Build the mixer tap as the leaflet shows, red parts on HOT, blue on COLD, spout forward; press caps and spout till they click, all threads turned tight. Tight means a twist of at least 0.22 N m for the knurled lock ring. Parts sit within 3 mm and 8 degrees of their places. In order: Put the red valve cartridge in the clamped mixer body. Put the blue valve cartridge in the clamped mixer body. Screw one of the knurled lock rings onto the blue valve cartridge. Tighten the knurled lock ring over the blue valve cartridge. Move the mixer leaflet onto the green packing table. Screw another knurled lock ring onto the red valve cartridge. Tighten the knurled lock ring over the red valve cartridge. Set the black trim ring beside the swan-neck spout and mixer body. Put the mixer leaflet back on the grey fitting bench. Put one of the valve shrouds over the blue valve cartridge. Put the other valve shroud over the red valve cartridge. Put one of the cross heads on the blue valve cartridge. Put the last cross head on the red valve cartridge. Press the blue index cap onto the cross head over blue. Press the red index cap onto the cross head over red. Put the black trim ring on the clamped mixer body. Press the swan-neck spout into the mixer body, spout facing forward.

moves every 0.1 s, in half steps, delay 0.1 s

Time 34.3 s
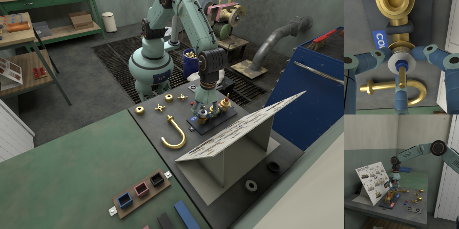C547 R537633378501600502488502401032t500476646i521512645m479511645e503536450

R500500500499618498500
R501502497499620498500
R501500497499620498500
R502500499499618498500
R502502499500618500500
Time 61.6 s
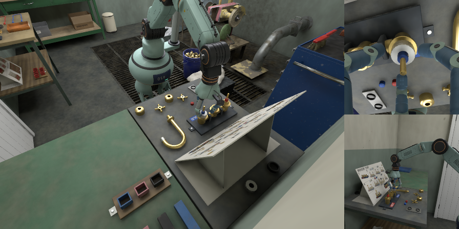C547 R538626378500600500401500514051t500466647i529517646m471517646e503533453

R500446529500436500500t500510497i488493496m512493496
R502462543501408502500t500504499i496498499m504497499
R500468550501400502500t500510497i489494496m512493496
R500470550500398500500t500500501i500500501m500500501
R500470550500394500500t500496502i504502503m495503503
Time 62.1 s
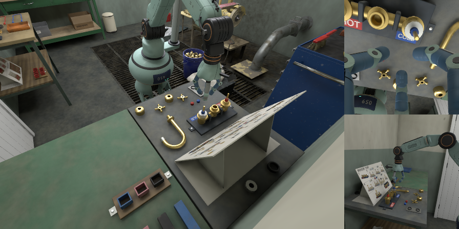C547 R538611387500600500411500455035t500474645i522513644m479512644e500523462

R499472553501394502500m492504503
R499472553501394502500t500496501
R499470553501394502500
R501470552501396502500
R501470552503394501500
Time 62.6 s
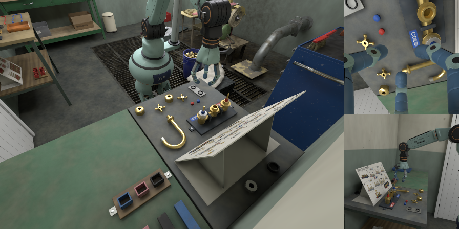C547 R537603401500600499489499401043t500470646i525515647m474514646e497513474

R500470555503394501500
R499470553501394502500
R500472550501394502500
R500474548501396502500
R500472550501394502500
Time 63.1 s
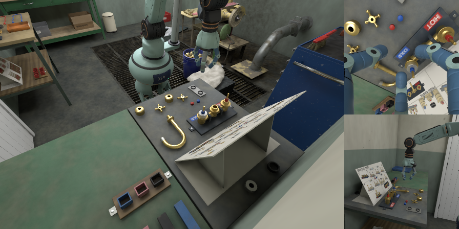C547 R537595415500600499577500437044t500470646i525515647m474515646e492507486

R500474544503408501500
R501480537503424501500
R502488523500452500500
R500494509500480500500
hold
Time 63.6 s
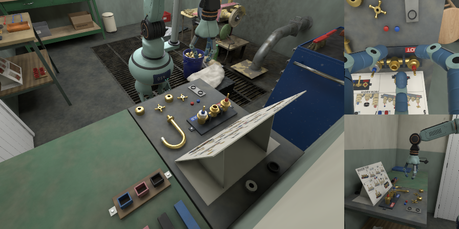C547 R537589426500600500600500508044t500470646i525515647m474515646e488503494

hold
hold
R502494499
R502478499e502480499
R502460499e500458500
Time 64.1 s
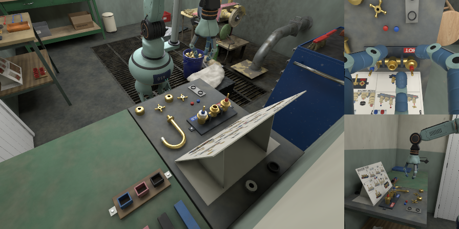C547 R537588426500600500600500510044t500470646i525515647m474515646e488503494

R503450497e500446500
R503448497500500500500e500448500
R501452497e500448500
R500462500e501450497
R498476501e503452497
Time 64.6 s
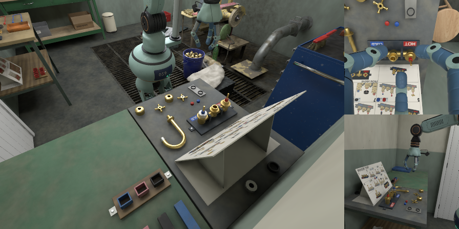C547 R538575426500600499600500510044t500470646i525515647m474515646e488490494

R497494503e503470497
hold
hold
R496496506500500500500
hold
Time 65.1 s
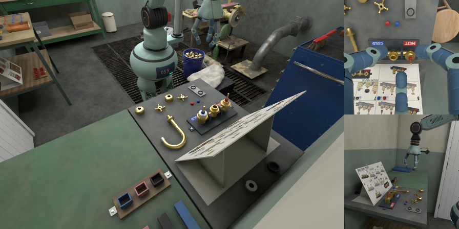C547 R537573426500600500600500510044t500470646i525515647m474515646e488484494

hold
B502497500
B504490500
B506482500
B507476500
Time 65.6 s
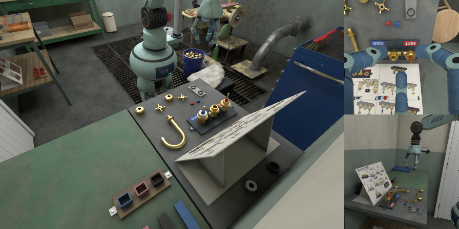C547 R537573425500600500600500510044t500470646i525515647m474515646e487484492

B509471500
B510469500
B511468500
B511469500
B509472500
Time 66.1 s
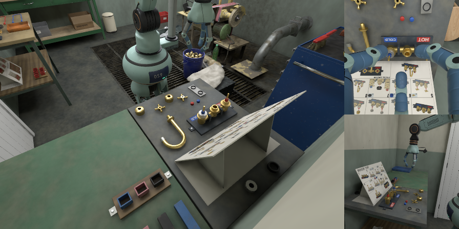C547 R527573412500600500600500510044t500470646i525515647m474515646e478484479

B507477500
B505483500
B503491500
B505497500
B515501499
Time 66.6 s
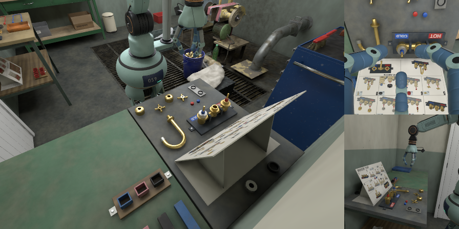C547 R519573402500600500600500510044t500470646i525515647m474515646e471484469

B530501499
B542500500
B546499500
B539499500
B525500500
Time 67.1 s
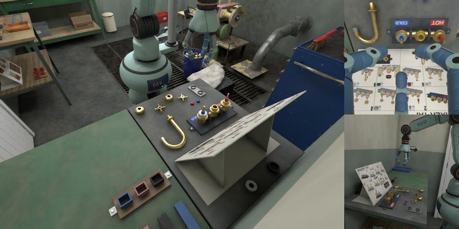C547 R530573388500600500600500509044t500470646i525515647m474515646e480484456

hold
hold
hold
hold
hold
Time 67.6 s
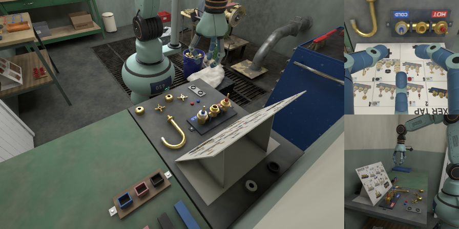C547 R533572384500600500600500509044t500470646i525515647m474515646e484484451

hold
hold
hold
hold
hold
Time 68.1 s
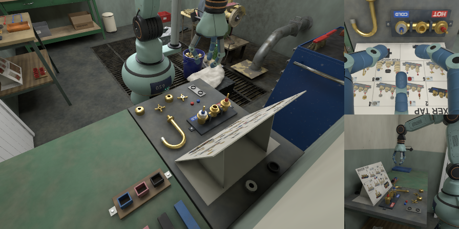C547 R533573384500600500600500509044t500470646i525515647m474515646e484484451

R512502484
R524504465
R538506444497500499500
R550506425
R556506418497498497500
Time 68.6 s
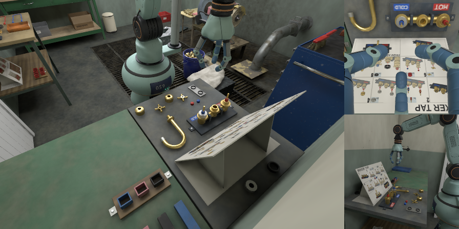C547 R538573377500600499600500509044t500470646i525515647m474515646e489486445

R558508418
R557508416497500497500
R557508416497500497500
R557506416497500497500
R559508417495500498500
